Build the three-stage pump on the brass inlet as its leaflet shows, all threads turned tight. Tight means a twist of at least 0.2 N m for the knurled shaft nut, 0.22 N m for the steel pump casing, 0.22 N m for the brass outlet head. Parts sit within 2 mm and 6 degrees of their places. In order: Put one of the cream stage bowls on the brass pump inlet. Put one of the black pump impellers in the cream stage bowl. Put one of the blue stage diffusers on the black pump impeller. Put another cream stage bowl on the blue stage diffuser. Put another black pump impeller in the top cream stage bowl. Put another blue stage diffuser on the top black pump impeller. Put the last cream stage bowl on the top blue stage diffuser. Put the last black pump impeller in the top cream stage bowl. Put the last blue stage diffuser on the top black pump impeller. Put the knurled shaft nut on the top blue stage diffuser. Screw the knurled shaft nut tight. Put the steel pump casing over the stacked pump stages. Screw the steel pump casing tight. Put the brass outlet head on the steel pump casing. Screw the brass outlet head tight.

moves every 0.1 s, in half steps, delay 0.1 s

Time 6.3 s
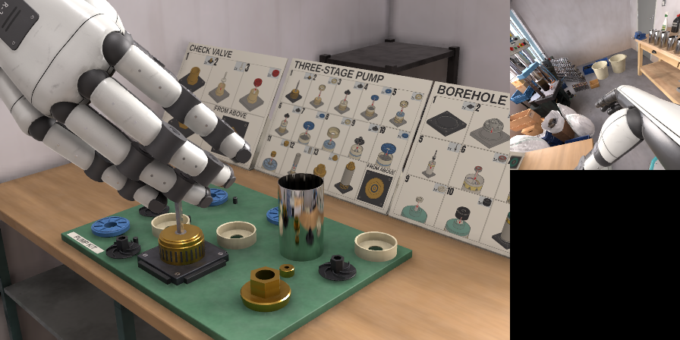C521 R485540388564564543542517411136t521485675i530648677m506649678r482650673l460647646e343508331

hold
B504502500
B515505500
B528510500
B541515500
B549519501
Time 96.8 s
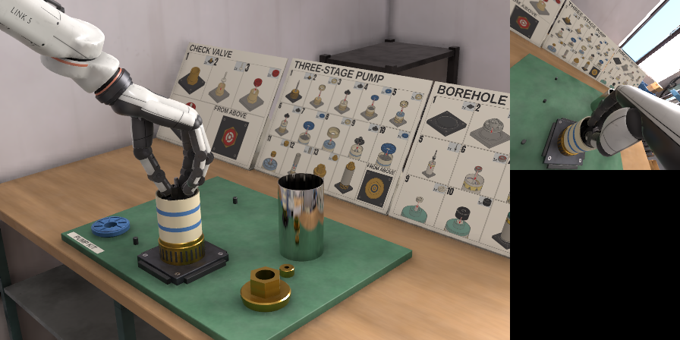C521 R461607510508599492591496542011t522550676i530582678m506584677r482579673l461581655e401498407

Rt499510497i499495499m500494498
R503500499t500503499i500498499m500498499
Rt500499500i500501500m500501500
R503496497t500499500r500502500l500502500
R503490497t500499500i500502500m500502500r500503500l500503500
R503472499t500498500i500503500m500502500r500504500l500503500
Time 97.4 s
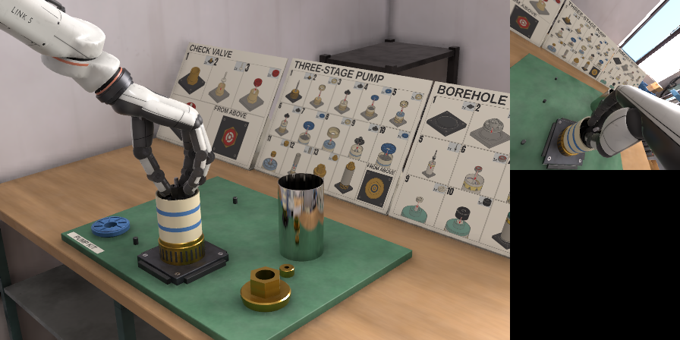C521 R462606510507599492591497542015t522548676i530584678m506586678r482580673l461583655e401498407

R497454501501498498500t500495500i500507500m500506500r500507500l500507500
R481452512496486492500t499488500i500513500m500511500r500515500l499515500
R460464528491472484500t499484500i500516500m500515500r500513499l501514500
R441494544488458476500t499483500i500517500m500517500r500517500l499519500
R429526552485450473500t500483500i500517500m500517500r500515500l500520500
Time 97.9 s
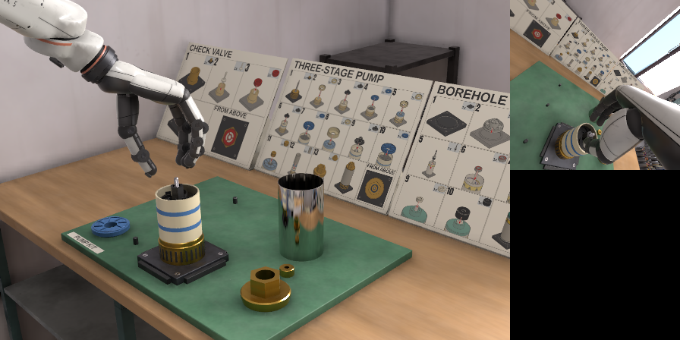C521 R455597516521597489580489559051t521531676i530603678m506604678r482599673l461602655e399498405

R424544555483446470500t500483500i500517500m500517500r500516501l500519500
R424544555485446471500t500486500i500513500m500512500r500517500l501514500
R420546553485444471500
R423546552485444473500l500503499
R425546551485444473500
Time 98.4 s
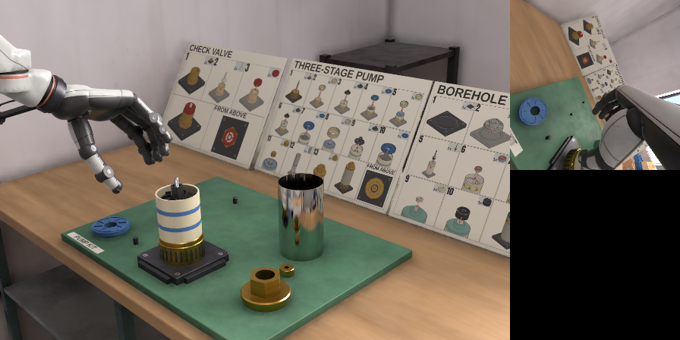C521 R435608531553585493536485592088t521512676i530621678m506621678r482622673l461624656e396500416

R429550548486446474500
R435566542488452476500l500501500
R446582535491460479500
R469578520493474489500
R487562506499488497500
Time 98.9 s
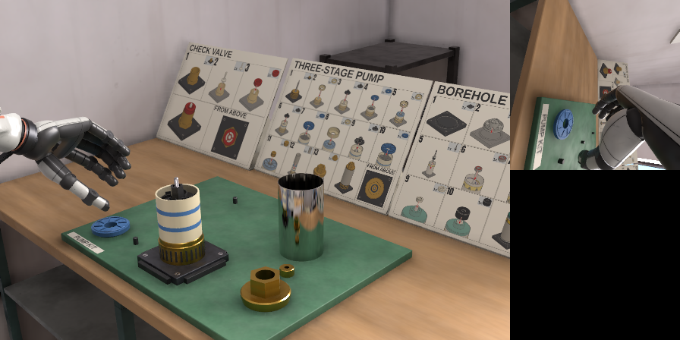C521 R421624543569572508497493600089t521511676i530621678m506621678r482622673l461626655e393504429

R498536499
hold
hold
hold
R501516498
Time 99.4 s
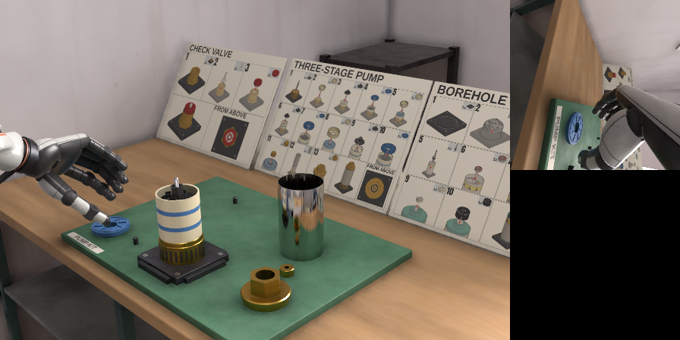C521 R420630543569572510494493600089t521511676i530621678m506621678r482622673l461626655e392506435

R501534498
R501540498
R501534498500498500500
R501524498
R501516498
